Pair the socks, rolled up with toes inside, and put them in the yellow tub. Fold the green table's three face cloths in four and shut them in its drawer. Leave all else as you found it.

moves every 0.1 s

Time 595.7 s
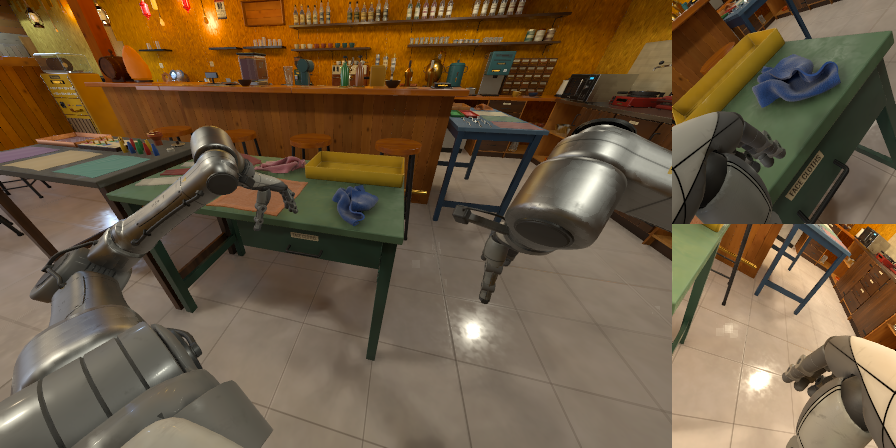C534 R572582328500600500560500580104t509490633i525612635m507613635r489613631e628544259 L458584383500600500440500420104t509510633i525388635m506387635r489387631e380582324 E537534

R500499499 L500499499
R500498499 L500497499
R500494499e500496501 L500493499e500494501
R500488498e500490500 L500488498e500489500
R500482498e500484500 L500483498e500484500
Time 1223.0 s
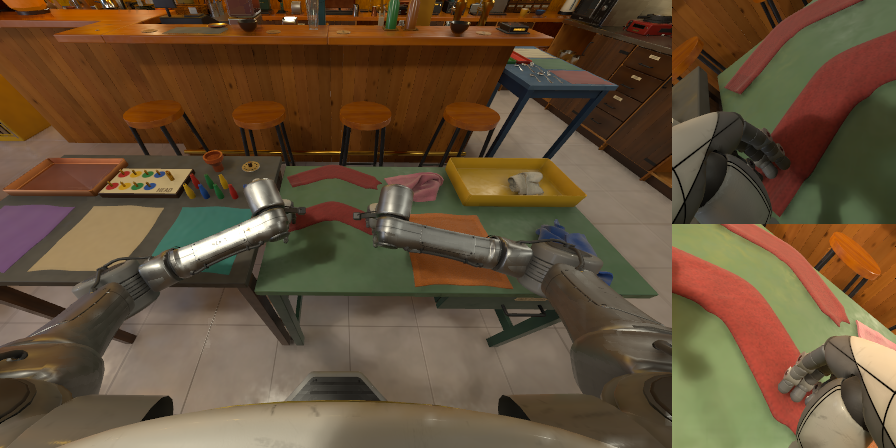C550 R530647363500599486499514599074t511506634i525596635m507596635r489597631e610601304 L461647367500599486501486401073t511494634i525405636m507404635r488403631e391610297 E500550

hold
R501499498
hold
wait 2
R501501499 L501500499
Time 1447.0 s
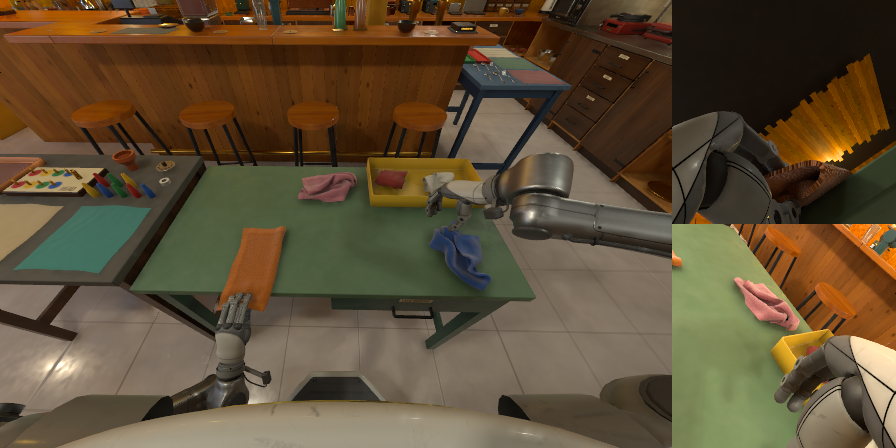C550 R572614350499600501449499586047t513519634i525582635m507583635r489583631e650551268 L437654310500509600500600491004t518457631i524437634m507435634r489437632e376624226 E500550

R517499496 L500498499499500500500t500493498m500503500
R512499496 Lt500492498i499506498r500502500
Lt500492498i499507498
L499499499t500492497m499503499
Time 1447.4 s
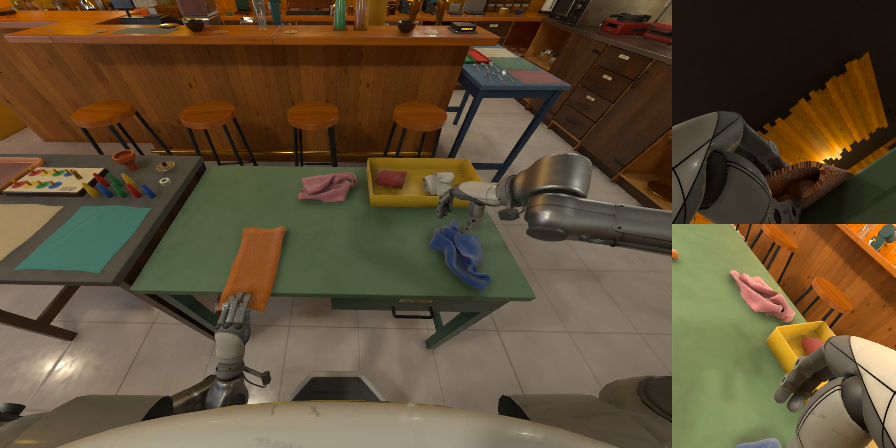C550 R577614349499600500450499586047t513519634i525582635m507583635r489583631e651547264 L438653310500510599500599490004t518456632i524437634m507436635r489439632e375623226 E500550

R500500499 Lt500492497i499508498m499504499r500501500
Lt500491497r500502500
R500499499 Lt500491497
Lt500490497i499508498m500504499
Lt500490496i499509497m500504498
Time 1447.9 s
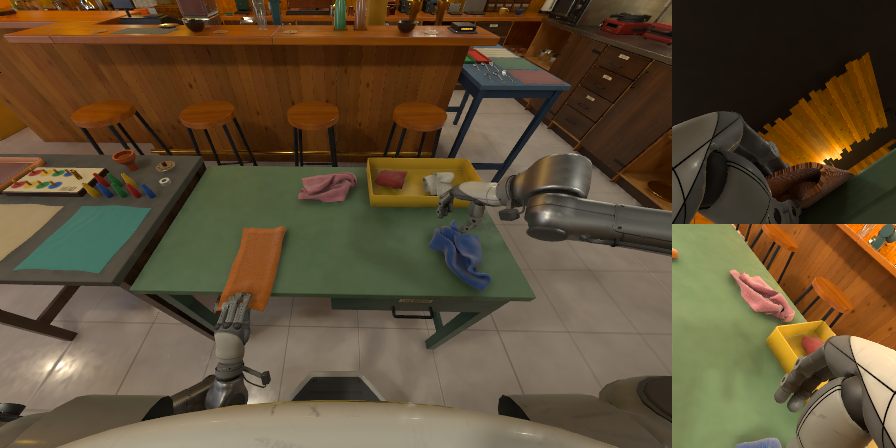C550 R577614349500600500450500586047t513519634i525582635m507583635r489583631e651547264 L437653310500510599500599490003t517457632i524438635m506437635r489441632e375623226 E500550

Lt500489496
Lt500489496m500504498r500501500
Lt500489496
Lt500489496
L499500499t500489496
Lt500489496
Lt500489496
Lt500489496
Lt500489496
L499499500499500500500t500489496
L500496500497500500500t500489496
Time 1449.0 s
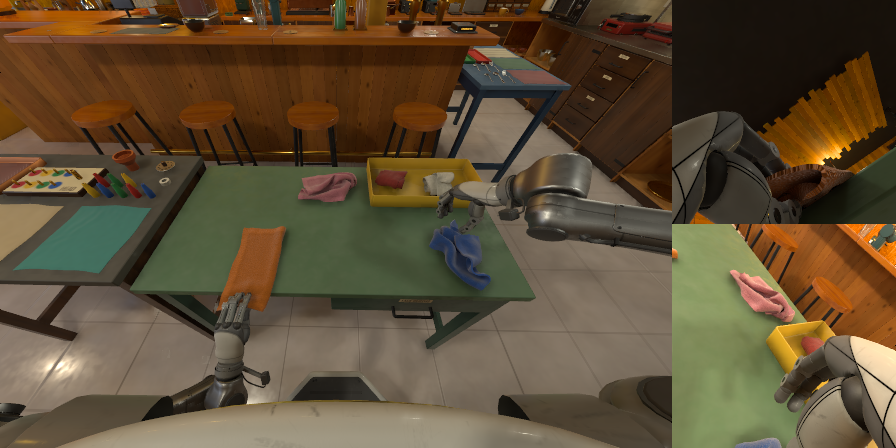C550 R577614349500600500450500586047t513519634i525582635m507583635r489583631e651547264 L437653310500511599500599489003t517457632i524439635m506437635r489442632e375623226 E500550

L500493501494500500500t500489496
L500490502491500500500t500489496
L499486504488500500500t500489496
L499482506486499500500t500489496
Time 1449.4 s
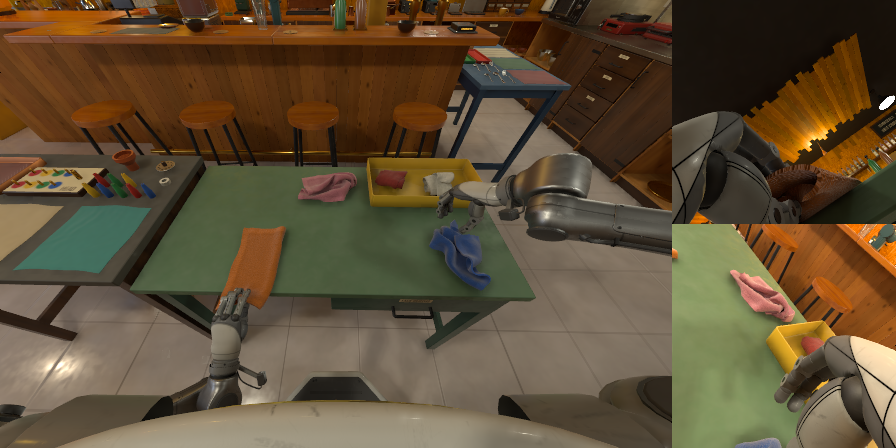C550 R577614349500600500450500586047t513519634i525582635m507583635r489583631e651547264 L437649312500526597500597474003t517457632i524439635m506437635r489442632e371619224 E500550

L500480508485499500500t500489496
L500479510486500500500t500489496
L500477512486501500500t501489496
L499477515486500500500t501489496e488485506
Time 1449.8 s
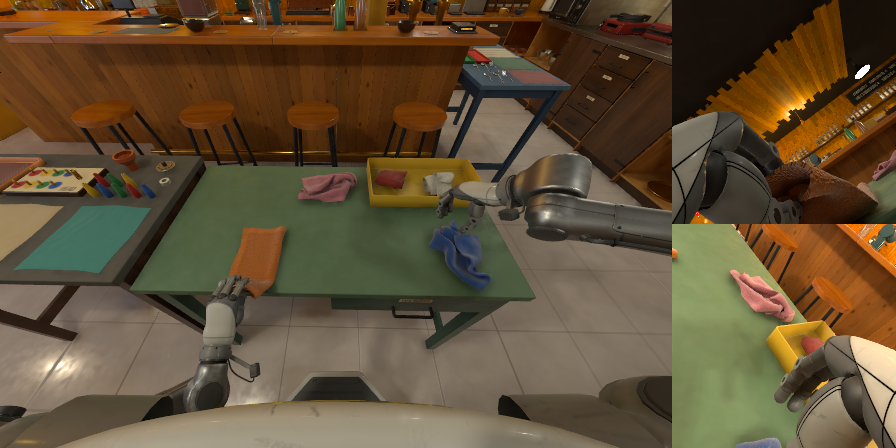C550 R577614349500600500450500586047t513519634i525582635m507583635r489583631e651547264 L437641317500546589500589454003t517458632i524439635m506437634r489442632e365612223 E500550

L500478516486500500500t501489496e490488509
L500479518485500500500t501489496
L500480519484500500500t501488496m500504499
L500482520484500500500t501488496
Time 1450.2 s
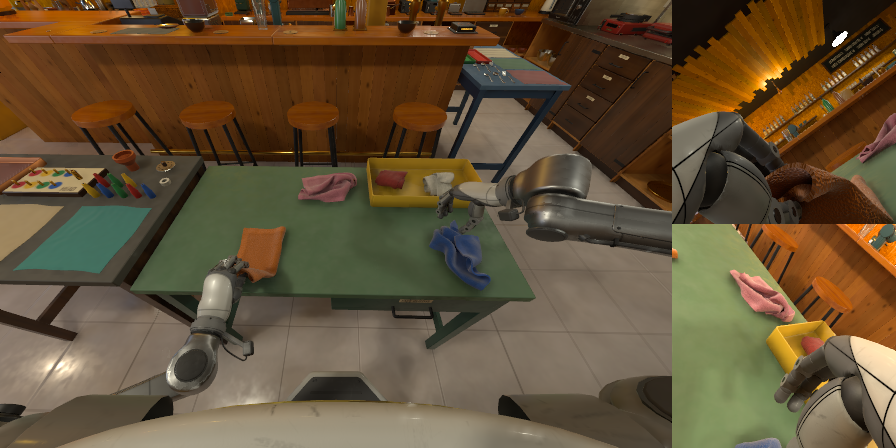C550 R577614349500600500450500586047t513519634i525582635m507583635r489583631e651547264 L437634324500565576500576435003t517458633i524439635m506438635r489442632e362608227 E500550

L500485520485500500500t501488496
L500488520484500500500t501487496
L500490519484499500500t501487495i499508497r500501500
L500492517484499500500t501487495i499509497e497494537
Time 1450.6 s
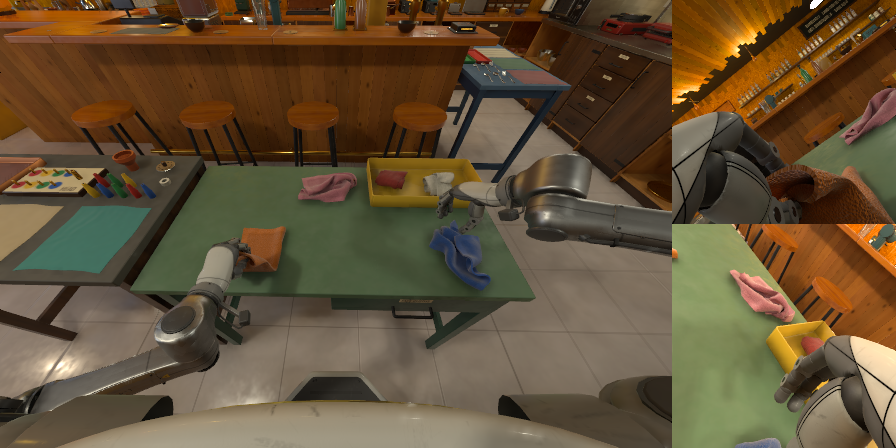C550 R577614349500600500450500586047t513519634i525582635m507583635r489583631e651547264 L438631332500581559500559419003t517458633i524439635m506438635r489443632e361607237 E500550

L500494516484500500500t501487495m500504498
L500495516483500500500t501487495
L500496516483500500500t501487495
L500497515483500501500t501486495m500504499
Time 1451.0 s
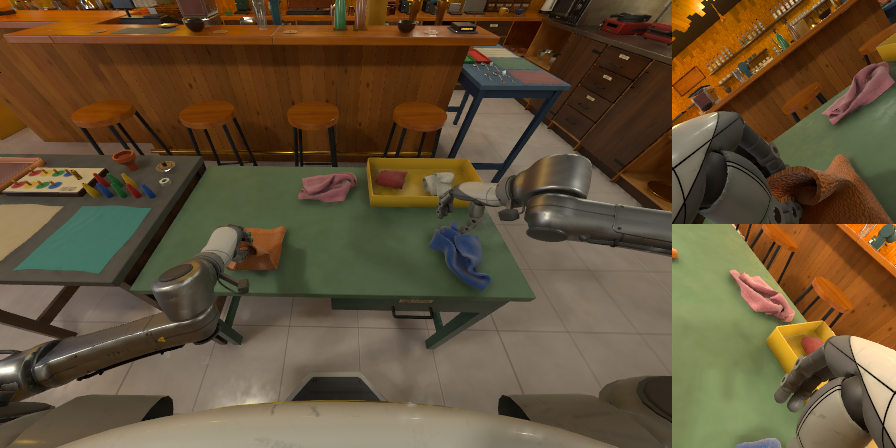C550 R577614348500600500450500586047t513519634i525582635m507583635r489583631e651547264 L438630338500592538500538408003t517459633i524440634m506439634r489443632e359603253 E500550

L500498514483500501500t501486495
L499499513483500500500t501486495
L499501512483499500500t501486495
L500502512483499500500t501485495
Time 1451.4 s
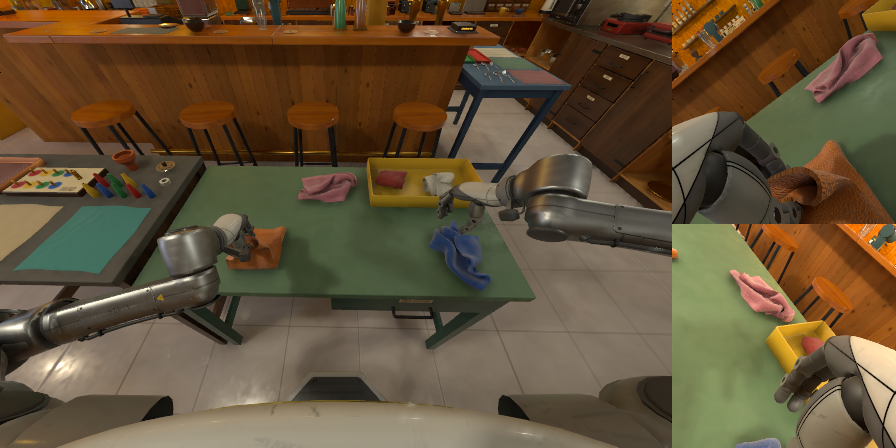C551 R577614348500600500450500586047t513519634i525582635m507583635r489583631e651547264 L438630343500599515500515401003t517459633i524441634m506439634r489443632e360597266 E500550

L500503512484500500500t501485495
L500504512484500500500t501485495
L499506511483500500500t501485495r500501500
L500505512483500500500t501485495
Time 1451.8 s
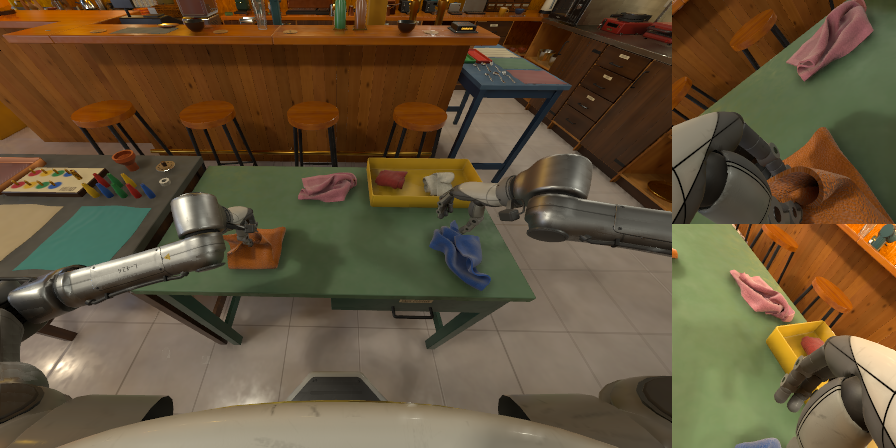C551 R577614348500600500450500586047t513519634i525582635m507583635r489583631e651547264 L438633347499600491500491400003t517460634i524441634m506439634r489444632e362592278 E500550

L500506512483500500500t501485495m500504499
L500506513484500500500t501484495
L499507513484500500500t501484494i499508497
L500508514484500500500t501484494
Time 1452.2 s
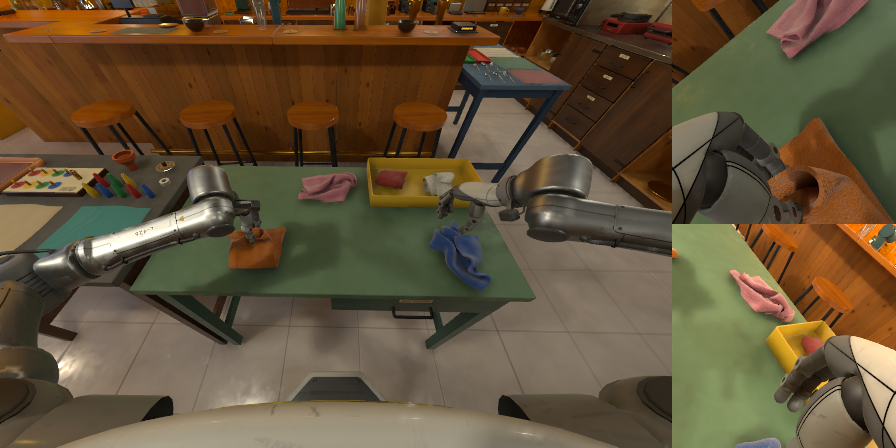C551 R577614348500600500450500586047t513519634i525582635m507583635r489583631e651547264 L438636351499594467500467406003t517460634i524441634m507440635r489444632e366589288 E500550

L500509514484500500500t502484494i499509498r500501500
L500510514484500500500t502484494
L499511515484500500500t502483494m500504498
L500512516484500500500t502483494m500505499
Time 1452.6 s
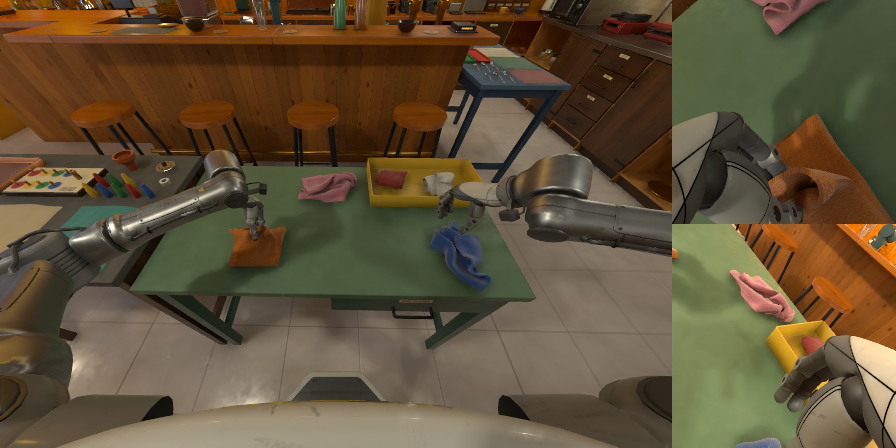C551 R577614348500600500450500586047t513519634i525582635m507583635r489583631e651547263 L438640357500584446500446416003t517460634i525442635m507440634r489445632e373588298 E500550

L500511516486499500500t502483494r500501499
L500511514490499500500t502482494i498509497
L499510512494500500500t502482493m499505498r500501500
L499508509496500500500t502481493
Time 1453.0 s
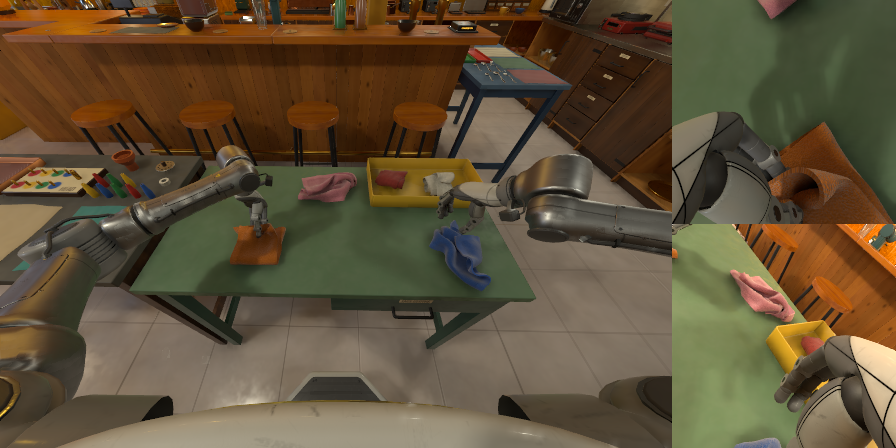C551 R577614348500600500450500586047t513519634i525582635m507583635r489583631e651547263 L438644362500575434500434425003t517461634i524442635m506441635r489446631e381588305 E500550

L500504505498500500500t502481493i499509496r500501500
L500501502t502481493
Lt502481493
Lt502481493
Lt502481494
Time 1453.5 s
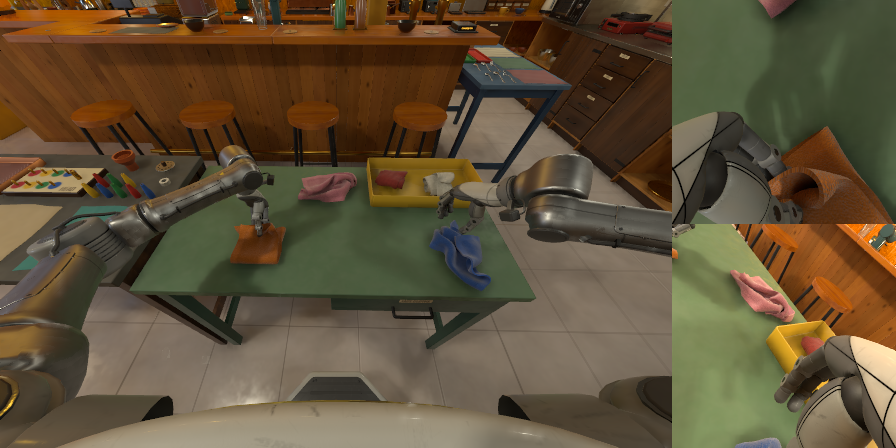C551 R577614348500600500450500586047t513519634i525582635m507583635r489583631e651547263 L438645363500574433500433426002t517460634i525442635m506441635r489446631e383589307 E500550

Lt502481494
L502500500501501500500t502481494
L505502501504501500500t502482494m500505498
L505502502508500500500t501486495i498507497m500504498r500499500
L503502501511500500500t501493498i499502499m500502499r500495500
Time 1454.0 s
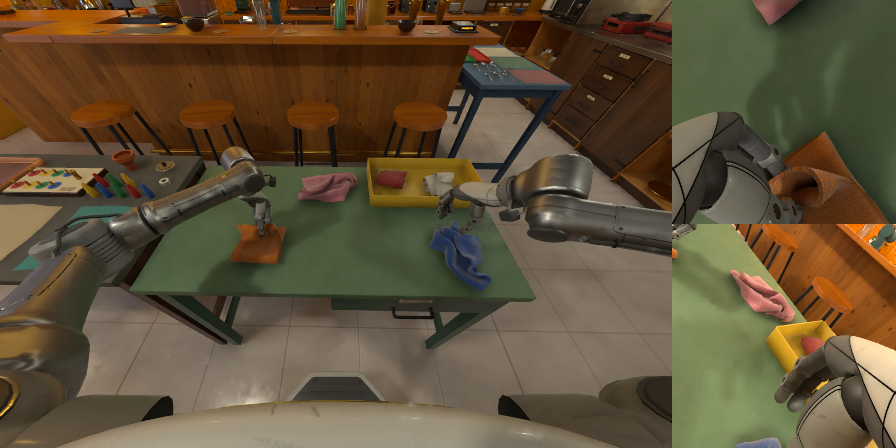C551 R577614348499600500450500586047t513519634i525582635m507583635r489583631e651547263 L439646364499578437500437422003t517460635i525441635m506440635r489446631e383590306 E500550

L501500501513500499500t500502500i500496500m500496500r500491500
L500500500514500499500t500501500i500499500m500499500r500494500
R499499499 L500499500514500500500t499504500i500497500m500496500r500494500
L501499500514500500500t500501500i499499500m501500500r500498500
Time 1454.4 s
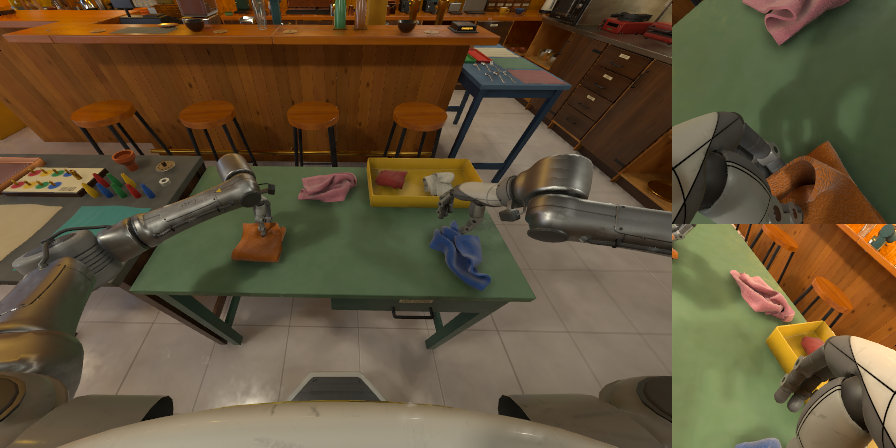C551 R577614348500600500450500586047t513519634i525582635m507583635r489583631e651547263 L440647366500588453500453412008t516462635i525437636m506437636r489438631e379592301 E500550

L501498500514500500500t499504499i499495499m500497499r500495500e490503488
L500498499514500500500t500500499i500499500m500500499r500499500
L500498500514500500500t500503500i500497500m500496500r500496500
L500499500513500499500r500498500
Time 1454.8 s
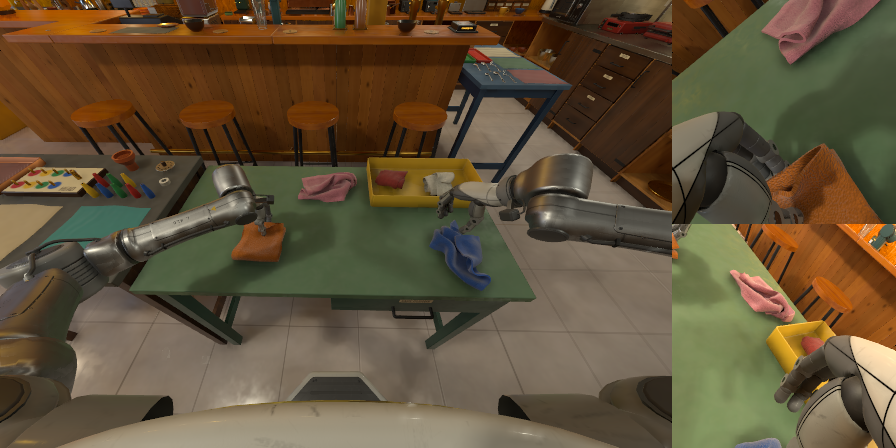C551 R577614348499600500450500586047t513519634i525582635m507583635r489583631e651547263 L440646367499596472500472404013t516464634i525434636m506435635r489434631e374593295 E500550

L500499499513500499500t499505500i500495500m500494500r500494500
L500498499512500500500t500501500i500499500m500499500r500499500
L500499500511500500500t499504500i500497500m500497500r500497500
L500499501510500500500t500501500i500499500m500499500r500499500
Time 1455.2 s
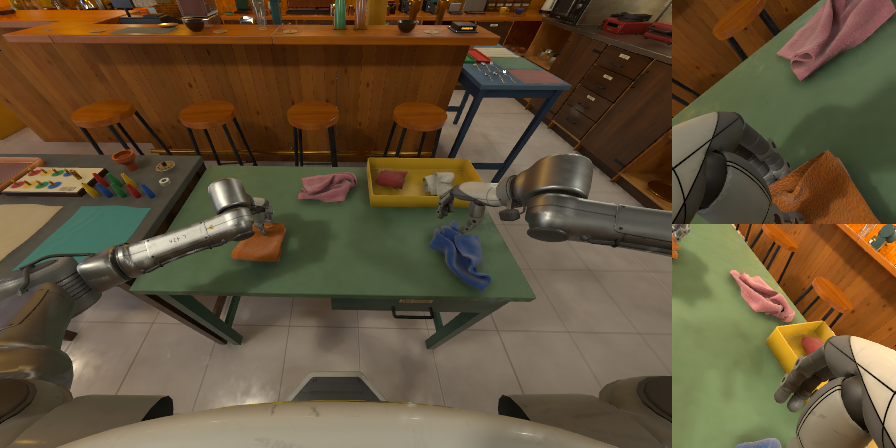C551 R577614348500600500450500586047t513519634i525582635m507583635r489583631e651547264 L441646368500599489500489401020t516468634i525431635m507431635r489431631e372597290 E500550

L500499501509500500500t499505500i500495500m500495500r500495500
L500499501509500500500t500501500i500499500m500499500r500499500
L501499501509500500500t499504500i500496500m500497500r500496500
L501499500509500500500t500501500i500499500m500499500r500499500
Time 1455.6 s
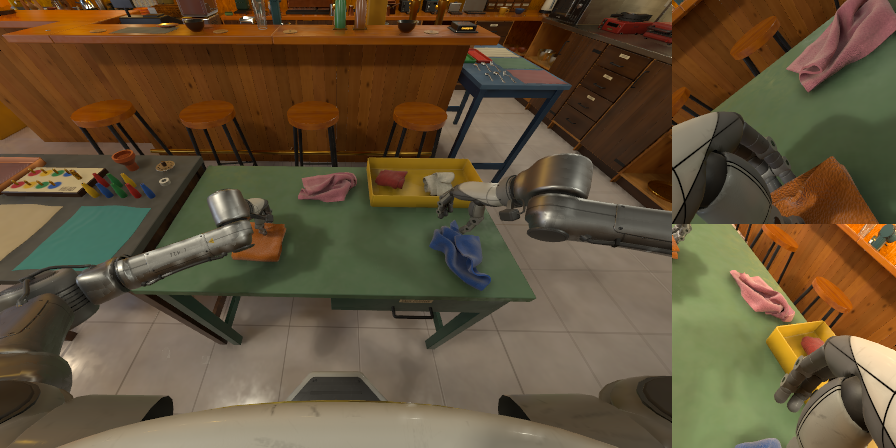C551 R577614348500600500450500586047t513519634i525582635m507583635r489583631e651547264 L441646369500600502500502400027t515471634i525428635m507428635r489427631e372600286 E500550

L500499500509500499500t499504500i500496500m500496500r500496500
L500499500509500499500t499506500i500494500m500493500r500494500
L500499500506500500500t499509500i500490500m500490500r500491500
Lt498510500i500492500m500492500r500492500
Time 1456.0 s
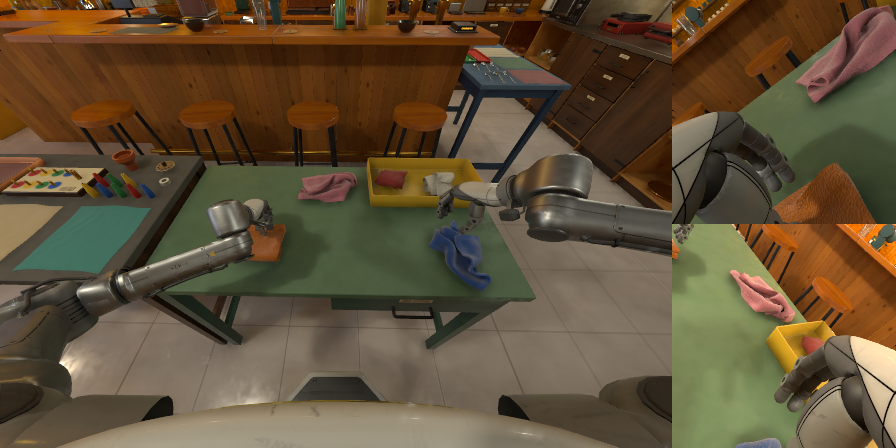C551 R577614348500600500450500586047t513519634i525582635m507583635r489583631e651547264 L441645370500599513500513401041t514477634i525420636m507420635r489420631e372604282 E500550

Lt499509499
hold
Lt499504500
hold
